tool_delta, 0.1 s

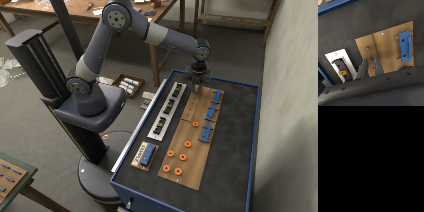R 138 652 677, 0 100 0, 93 0 -38, 18. Base. Camera 678, -5 74 67, 100 7 0

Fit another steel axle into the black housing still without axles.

R500500502500500500500
